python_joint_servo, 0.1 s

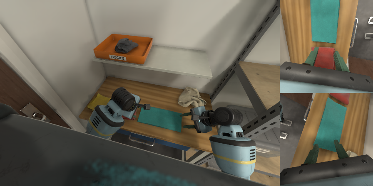R joints 21 8 -9 108 39 -97 77, 433 -130 906, 24 53 -82, 76 43 49, 48. L joints 22 10 -26 117 12 -104 109, 420 133 916, 38 -11 -92, -90 18 -39, 48. Torso joints 519. Base. Head 15 47. Camera 86 21 1443, 66 18 -73, 26 -97 0
right.servo_j([0.360, 0.140, -0.150, 1.891, 0.683, -1.688, 1.343])
right.gripper.move(0.048)
left.servo_j([0.392, 0.174, -0.446, 2.050, 0.208, -1.812, 1.910])
left.gripper.move(0.048)
torso.move(0.519)
base.move(0.000, 0.000, 0.000)
head.move(0.261, 0.822)

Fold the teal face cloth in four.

right.servo_j([0.349, 0.145, -0.154, 1.913, 0.667, -1.693, 1.353])
left.servo_j([0.412, 0.176, -0.471, 2.034, 0.207, -1.816, 1.882])
